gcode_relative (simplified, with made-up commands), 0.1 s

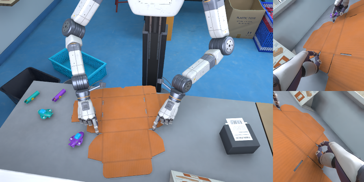R 576 -250 763, 9 4 -100, 91 40 10, 0, tips 32 78 95, 28 110 119, 5 40 64, -10 38 59, -22 38 54. L 518 95 764, 6 -3 -100, -88 47 -7, 0, tips 33 -78 95, 28 -110 122, 5 -40 64, -10 -38 58, -22 -38 54. Base. Camera 1093 57 1608, -67 -11 -74, -14 99 -1

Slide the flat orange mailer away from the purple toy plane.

T1 G91 G1 X-8.7 Y5.1 Z0.7 A-0.3 B0.4 C0.6 S0.0
T2 G91 G1 X-4.2 Y6.0 Z-0.3
